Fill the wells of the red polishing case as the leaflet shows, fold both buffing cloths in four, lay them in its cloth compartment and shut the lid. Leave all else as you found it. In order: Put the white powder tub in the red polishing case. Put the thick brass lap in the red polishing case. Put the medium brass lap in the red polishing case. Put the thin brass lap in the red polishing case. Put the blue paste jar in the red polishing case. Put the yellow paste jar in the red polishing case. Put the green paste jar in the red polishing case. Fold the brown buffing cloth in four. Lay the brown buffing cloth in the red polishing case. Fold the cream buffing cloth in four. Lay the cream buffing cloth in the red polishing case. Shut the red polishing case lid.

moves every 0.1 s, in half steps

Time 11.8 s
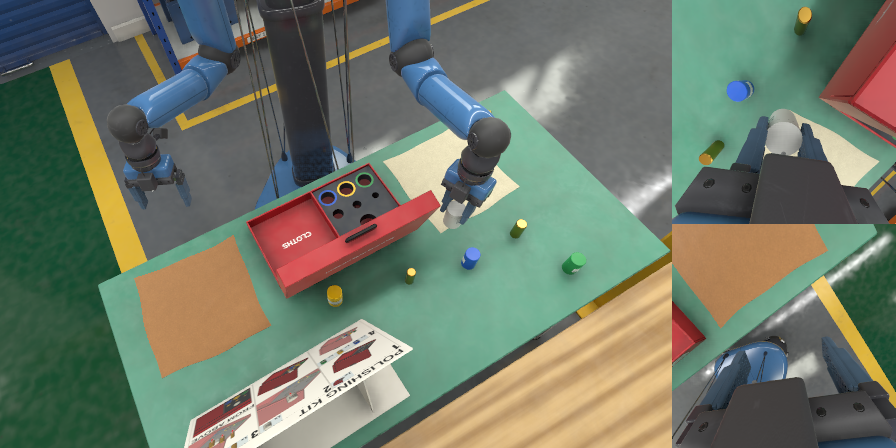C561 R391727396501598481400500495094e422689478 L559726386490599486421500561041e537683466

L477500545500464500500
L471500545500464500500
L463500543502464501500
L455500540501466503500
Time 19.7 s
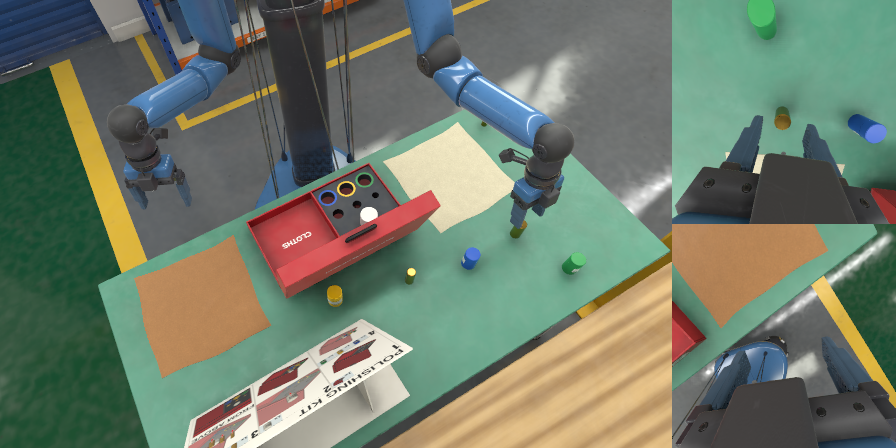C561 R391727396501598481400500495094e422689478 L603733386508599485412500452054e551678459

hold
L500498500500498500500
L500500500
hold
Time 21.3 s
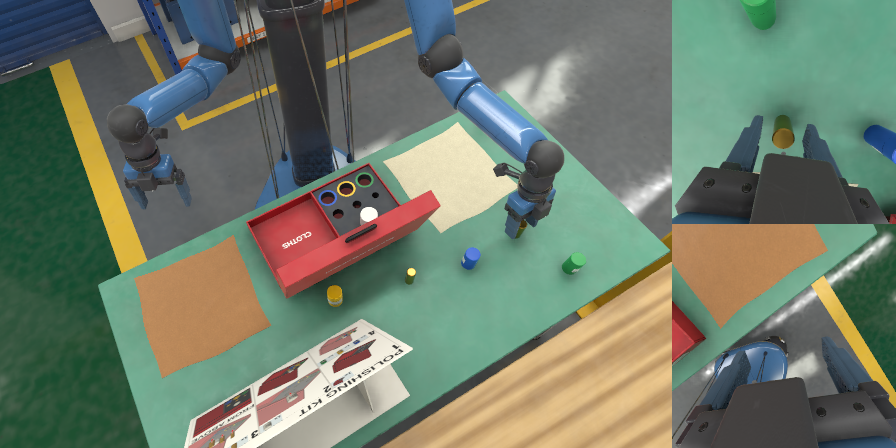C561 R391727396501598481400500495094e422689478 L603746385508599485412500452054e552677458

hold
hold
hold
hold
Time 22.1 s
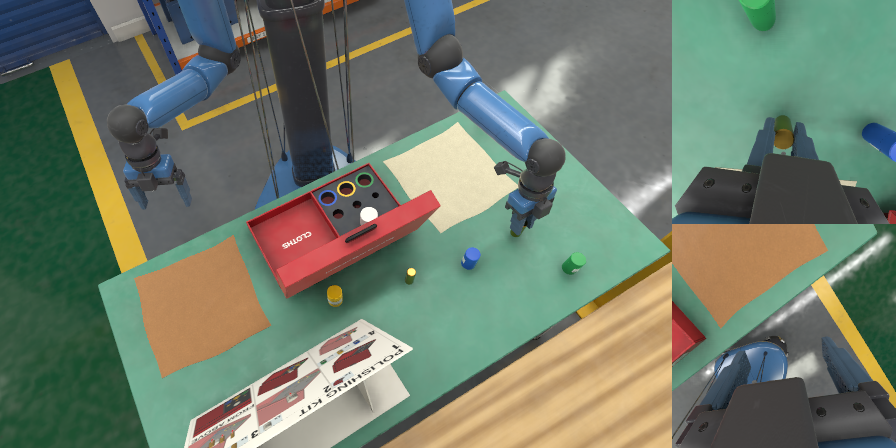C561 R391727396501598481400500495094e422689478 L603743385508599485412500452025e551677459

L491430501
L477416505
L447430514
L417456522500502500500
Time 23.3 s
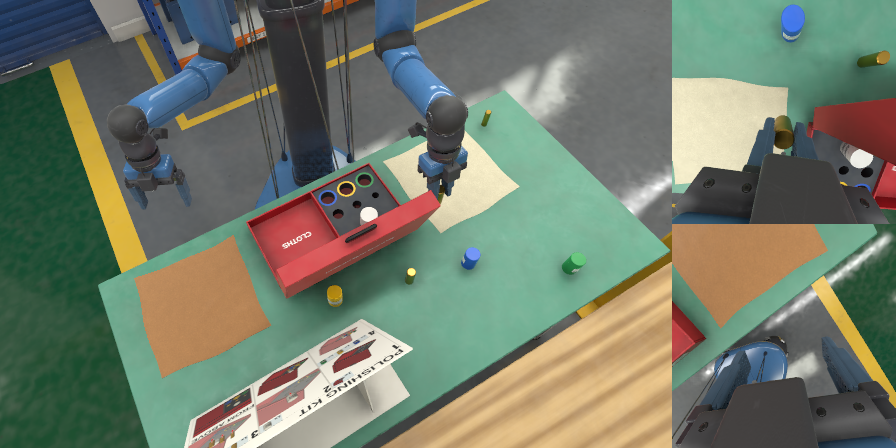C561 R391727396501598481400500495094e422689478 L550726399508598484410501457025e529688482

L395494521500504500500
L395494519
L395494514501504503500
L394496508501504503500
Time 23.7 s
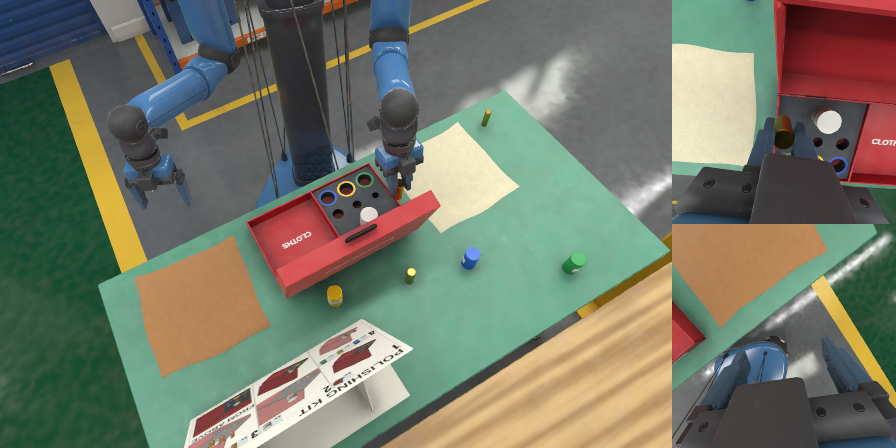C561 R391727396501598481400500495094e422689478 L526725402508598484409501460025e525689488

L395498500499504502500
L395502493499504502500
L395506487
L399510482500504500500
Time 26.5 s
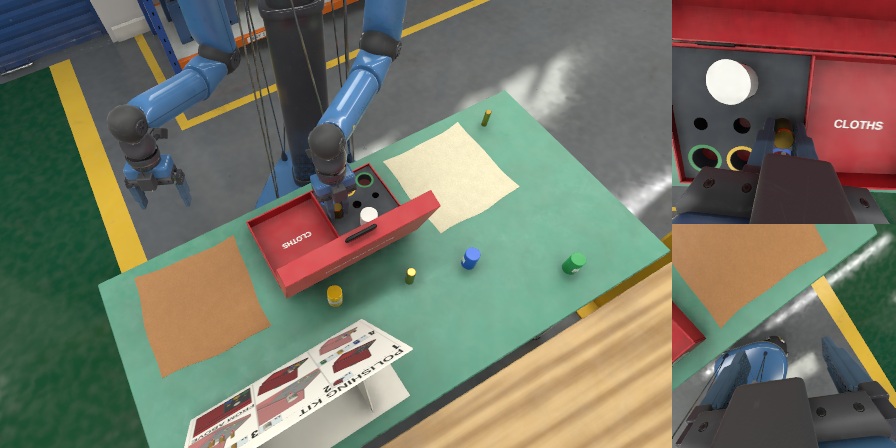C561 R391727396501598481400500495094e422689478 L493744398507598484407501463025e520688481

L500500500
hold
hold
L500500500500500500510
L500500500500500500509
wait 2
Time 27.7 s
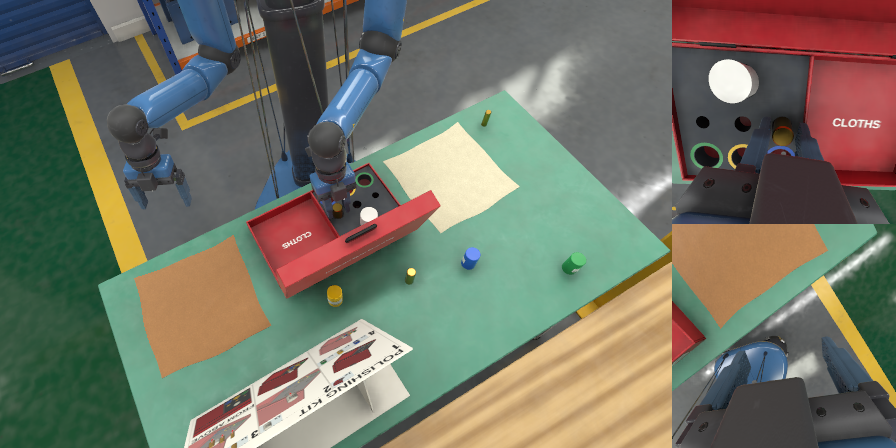C561 R391727396501598481400500495094e422689478 L492742398507598484407500463034e520688481

L508444501
L523446505500508500500
L555470512498522499500
L581492516498532499500
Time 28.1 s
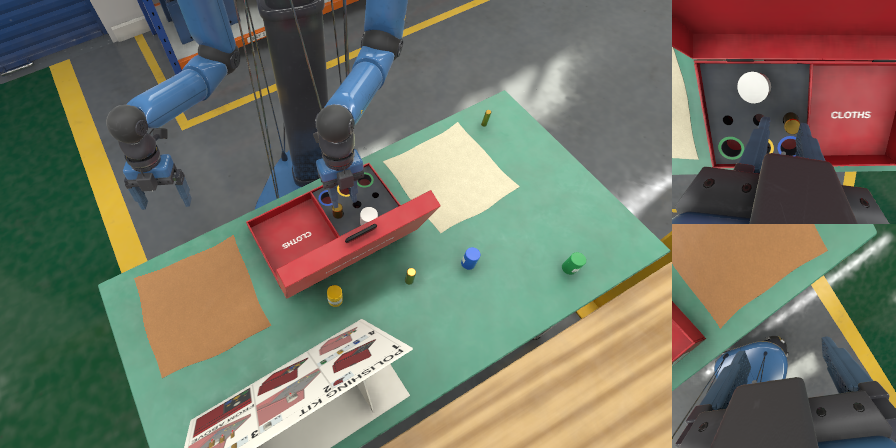C561 R391727396501598481400500495094e422689478 L499732399505598482404500471044e522688484

L591500519496536499500
L591500517496536499500
L591500512496534499500
L589500506496536499500
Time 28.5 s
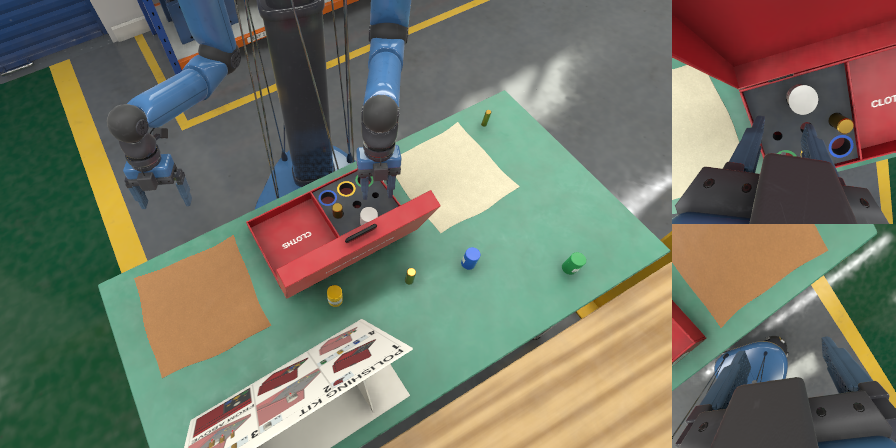C561 R391727396501598481400500495094e422689478 L519732403500598479400499498049e525689494

L584502500496536499500
L580502492498534499500
L578500485498536499500
L576498480496536499500
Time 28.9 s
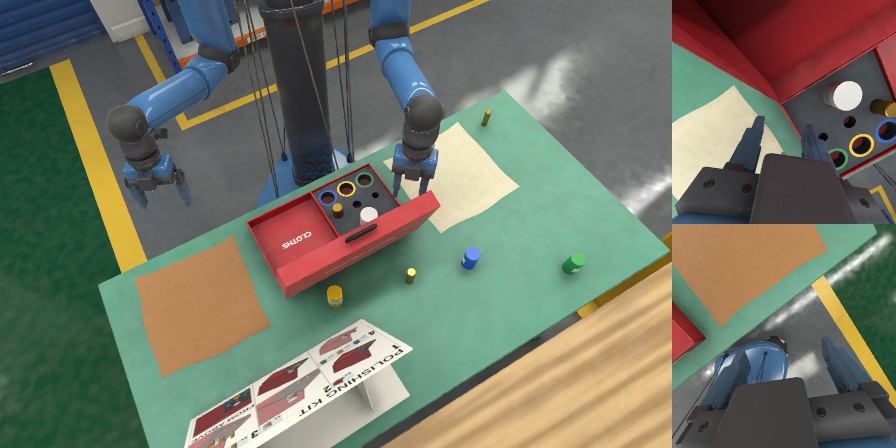C561 R391727396501598481400500495094e422689478 L537732401493597478403499525049e526689492

L571500475496536501500
L565500467497536501500
L558498458498536499500
L546498448496534499500
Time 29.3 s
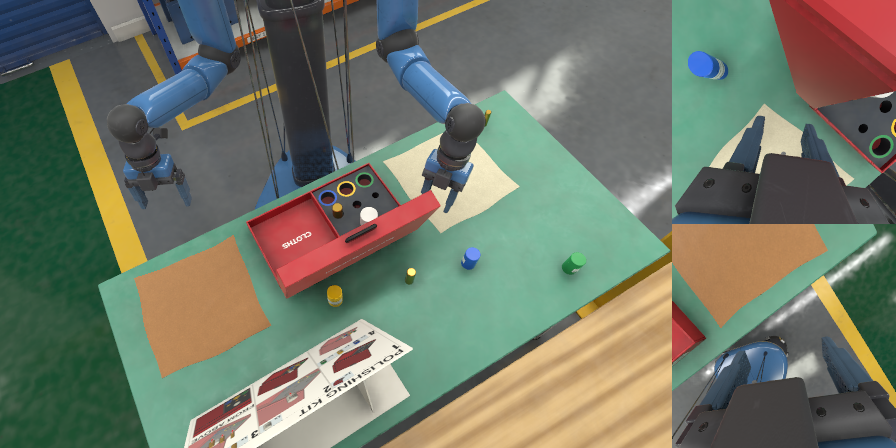C561 R391727396501598481400500495094e422689478 L552732394486597478414499551049e531688481

L539500437496534501500
L529500430497536503500
L520498425497536501500
L508498425497534501500
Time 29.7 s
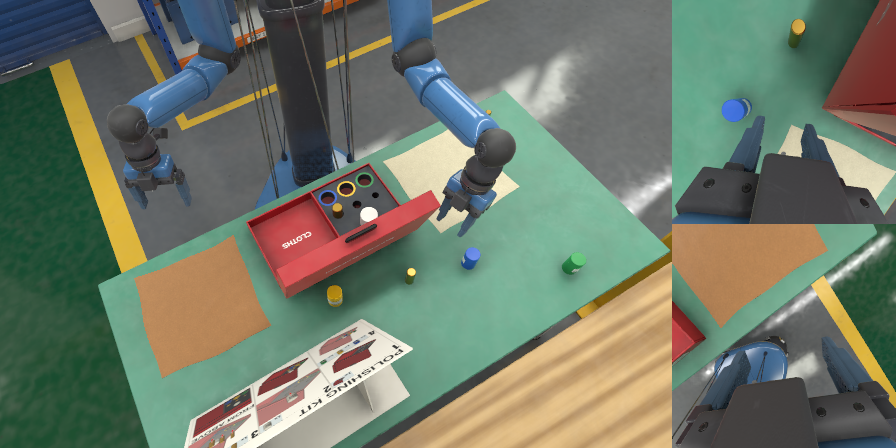C561 R391727396501598481400500495094e422689478 L559732379479596481431500573049e539682463

L494498429497534501500
L479498434497534501500
L468498443497536503500
L457498452497536503500
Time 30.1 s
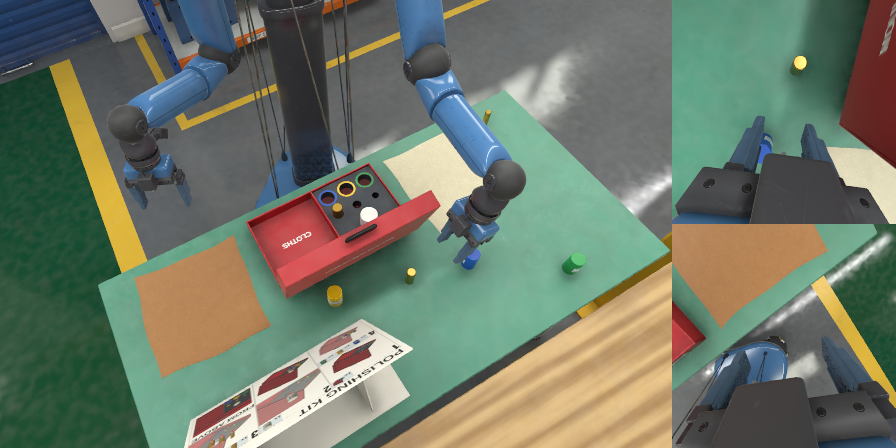C561 R391727396501598481400500495094e422689478 L555732364472595486454500589049e543674447

L444498459499534504500
L436498463499534502500
L437498467497532501500
L443500473497528503500
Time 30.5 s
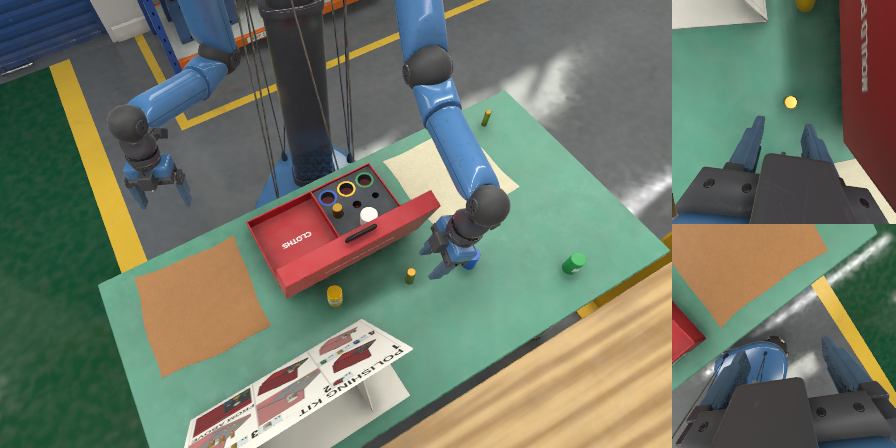C561 R391727396501598481400500495094e422689478 L542732356468594493478500598049e541666436

L458500480499520502500
L475498488499512502500
hold
hold
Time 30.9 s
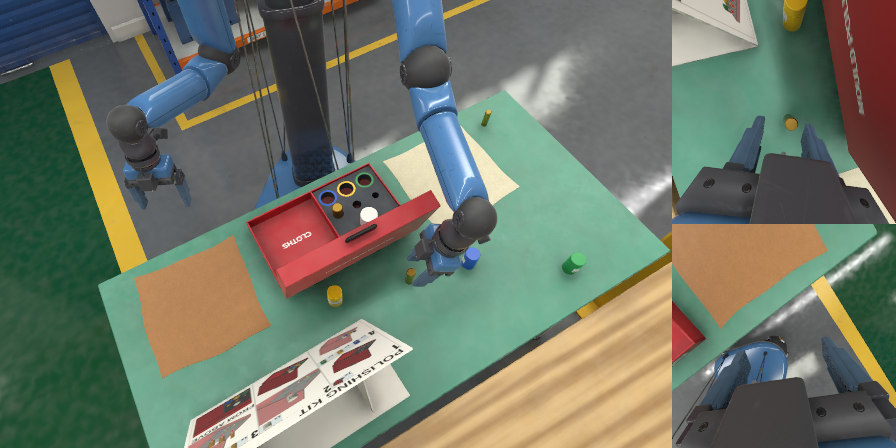C561 R391727396501598481400500495094e422689478 L535732353466594496489500599049e539663432

L500498500500500500500
hold
hold
L498516506
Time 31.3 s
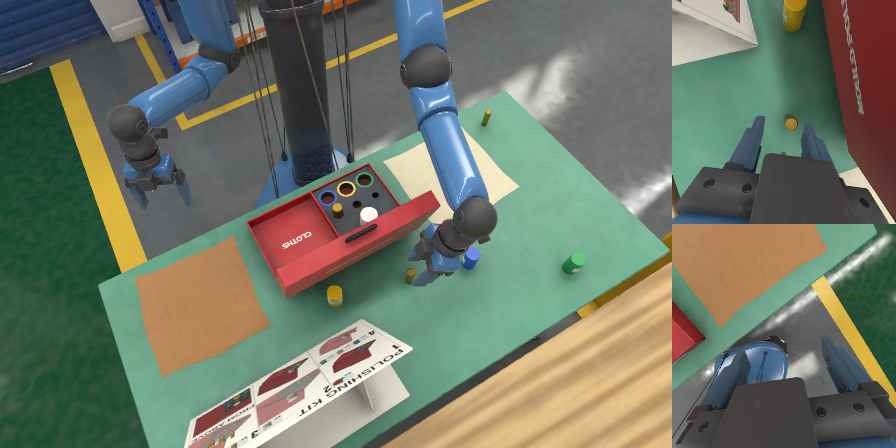C561 R391727396501598481400500495094e422689478 L535732353466594496489500599049e539662432

L495534509
L494542513
L494542511
L494538511
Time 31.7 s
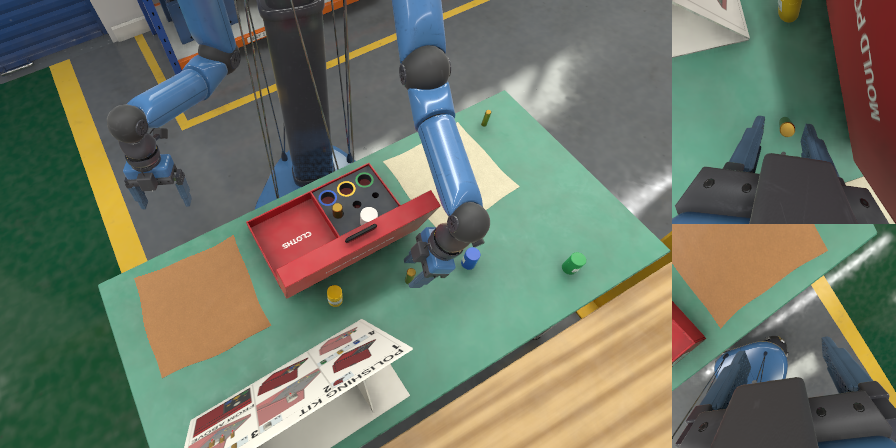C561 R391727396501598481400500495094e422689478 L534741355465594496489500599049e539663432

L496528507
L498516506
L499504502
hold
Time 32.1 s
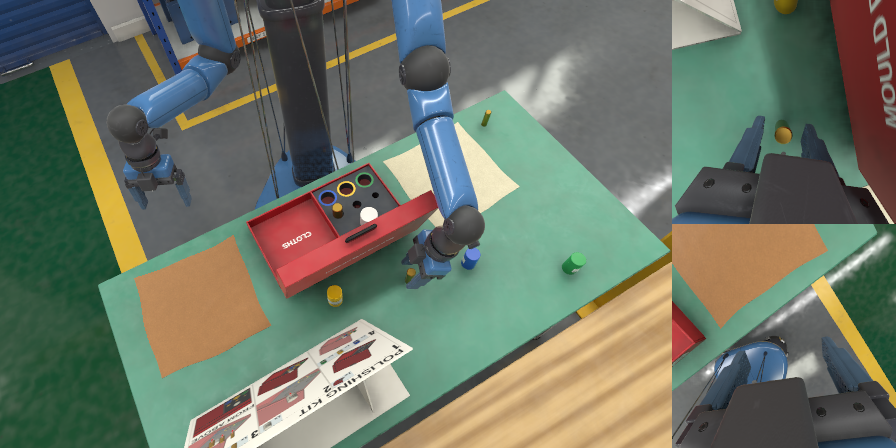C561 R391727396501598481400500495094e422689478 L534745356466594496489500599049e538663432

L500500500501500498460
hold
L500498500
hold
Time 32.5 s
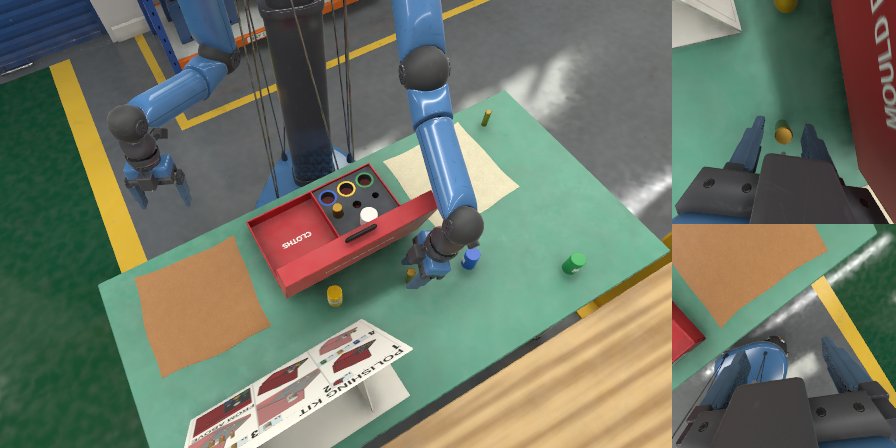C561 R391727396501598481400500495094e422689478 L534745356466594496489500599043e538663432

hold
hold
hold
hold
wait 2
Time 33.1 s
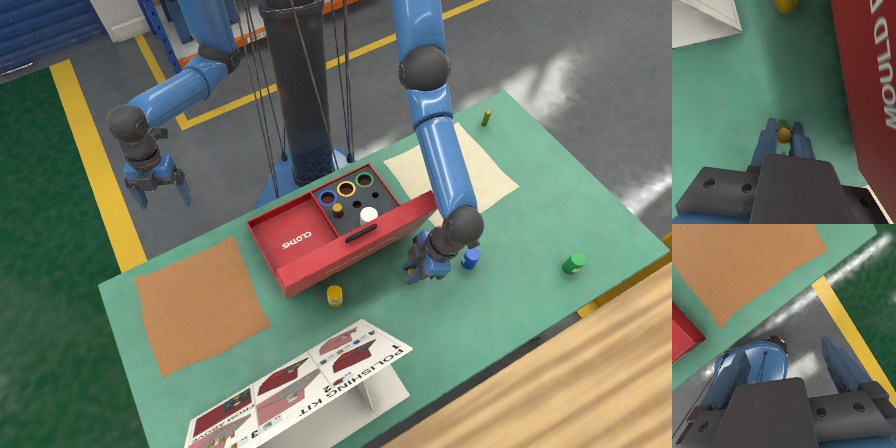C561 R391727396501598481400500495094e422689478 L534745356466594496489500599020e538663432

L504480495
L507458490
L517432487
L528418492500498500500
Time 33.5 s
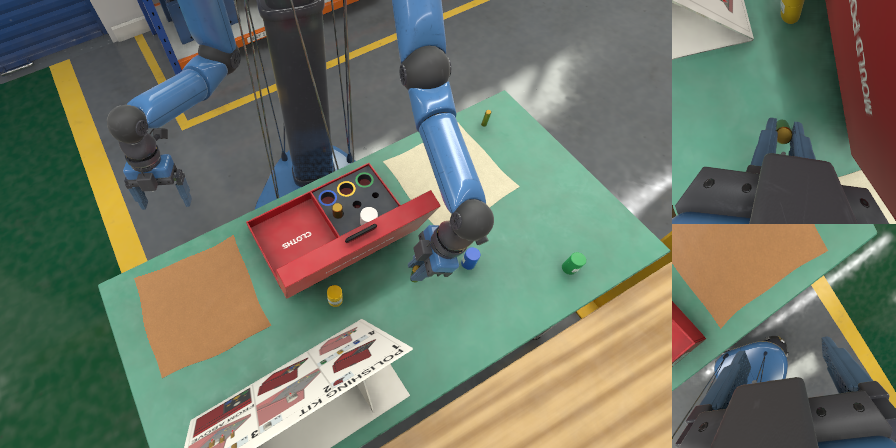C561 R391727396501598481400500495094e422689478 L536734354467594496488500599020e539663432

L549430512499486502500
L567454534499476502500
L572476557499470502500
L564490575499468502500
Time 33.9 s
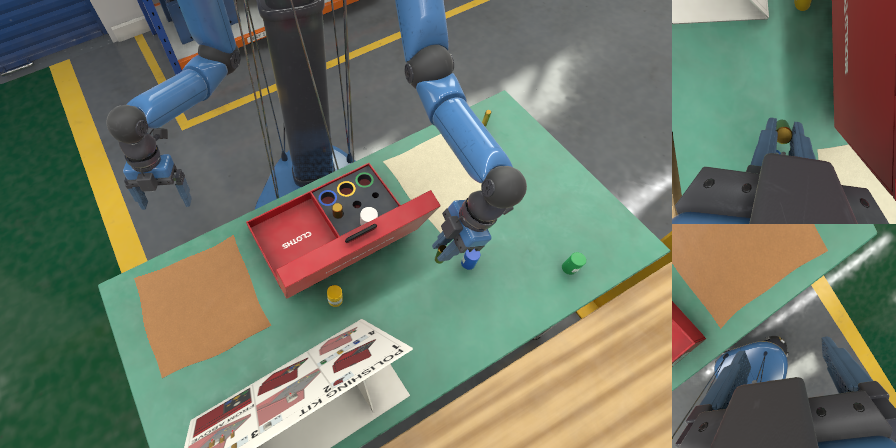C561 R391727396501598481400500495094e422689478 L550725363467594489470501595020e543670442

L538498590502466501500
L512500599503466499500
L490502602503466499500
L472502600502466501500
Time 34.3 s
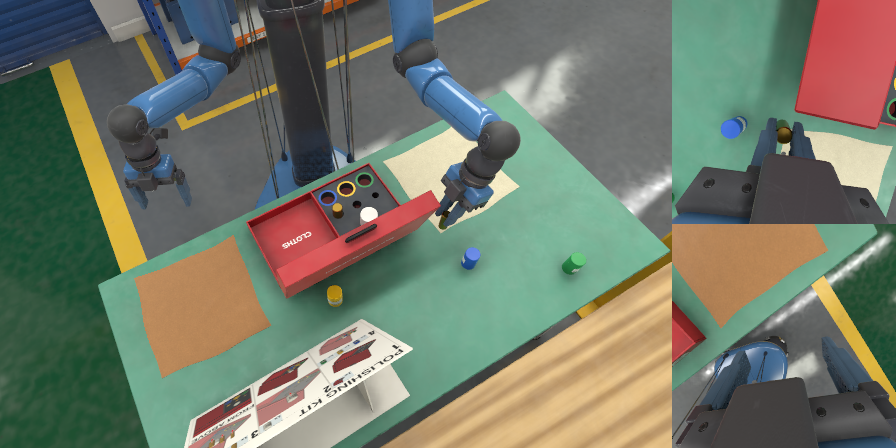C561 R391727396501598481400500495094e422689478 L552725384472594482446500584020e539683464

L453502592500466500500
L438502581500466500500
L423502568502466501500
L413500554501468503500
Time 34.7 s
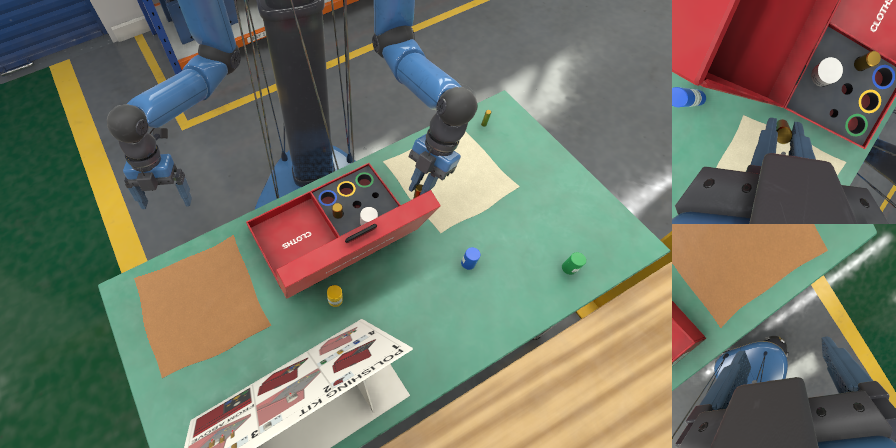C561 R391727396501598481400500495094e422689478 L538725401478594475426500567020e528688487

L404500536499470502500
L398500524500470500500
L396502510500472500500
L401506502499474502500
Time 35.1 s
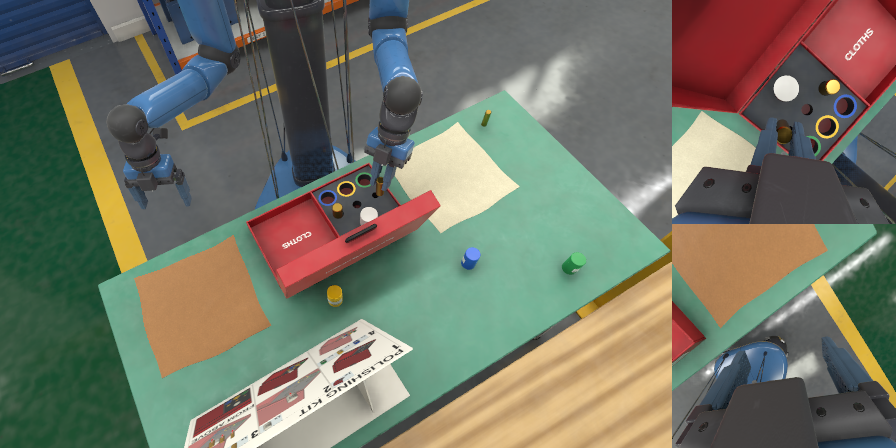C561 R391727396501598481400500495094e422689478 L515725405484594470413501549020e525689500

L418518499499478502500
L440532497499484502500
L467540498499492502500
L490536499
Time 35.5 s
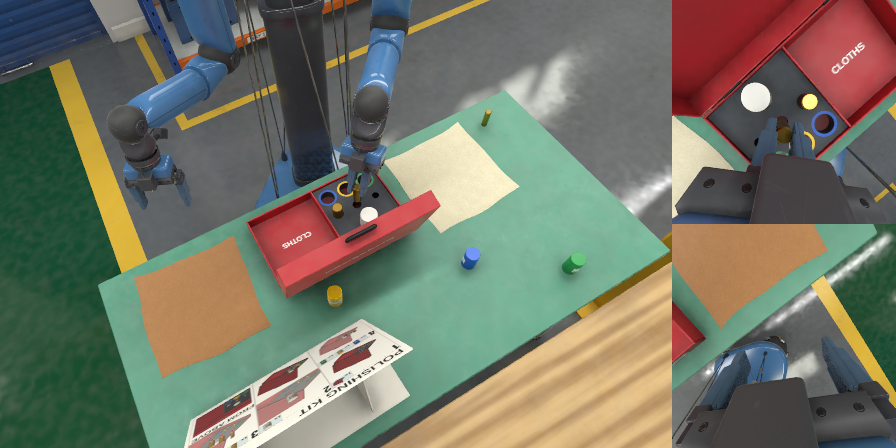C561 R391727396501598481400500495094e422689478 L504733405487594469408500540020e527689501

L498520499
L500506500
hold
hold
L500502500
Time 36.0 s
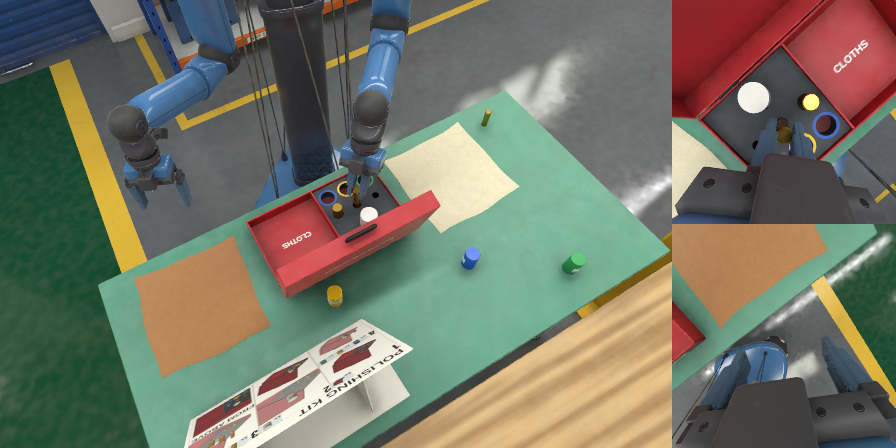C561 R391727396501598481400500495094e422689478 L504734405486594469408500540020e527689501

L502506501
L502508501
L500510500
L500510500
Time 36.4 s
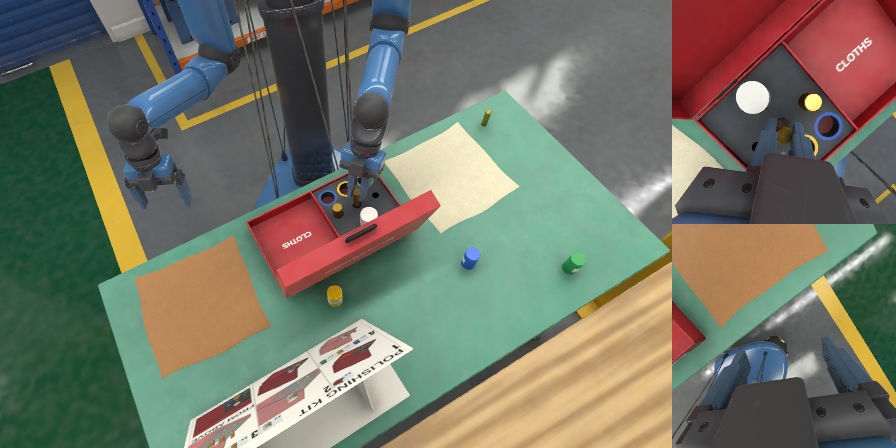C561 R391727396501598481400500495094e422689478 L504737405486594469408500540020e527689502

L500510500
L499510502
L499508502
L502508501
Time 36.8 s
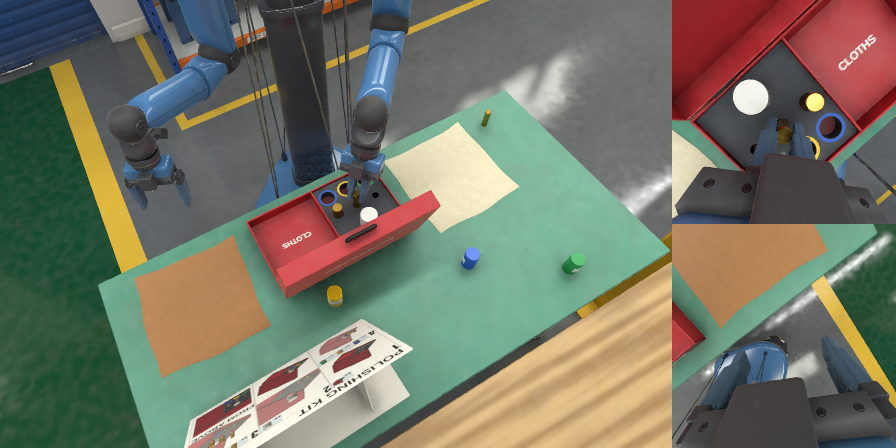C561 R391727396501598481400500495094e422689478 L504739405486594469408500540020e527688502

L502510501
L500510500
L500510500
L500510500
